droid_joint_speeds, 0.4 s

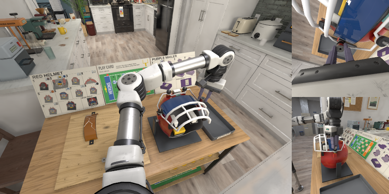R joints 17 96 80 85 85 100 138, 529 -490 276, 0 0 -100, 88 48 0, 22. Torso joints 687. Base. Head -25 43. Camera 245 -35 704, 66 -31 -68, -43 -90 0

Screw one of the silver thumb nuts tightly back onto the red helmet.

[-0.01, -0.01, -0.02, 0.01, 0.00, 0.00, 0.86, 0.66, 0.000, 0.000, 0.000, 0.000, 0.00, 0.00]
